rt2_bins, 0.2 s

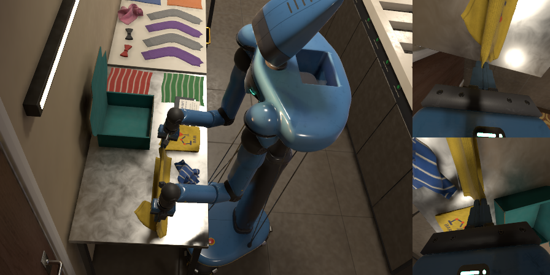R 409 -58 149, 18 0 -98, 98 -1 18, 4. L 414 328 148, 19 1 -98, -98 0 -19, 4. Base. Camera 417 1044 1653, -11 -61 -79, -99 1 13

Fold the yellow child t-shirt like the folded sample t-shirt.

0 138 128 120 127 135 128 252 138 128 120 127 135 128 255 128 128 128
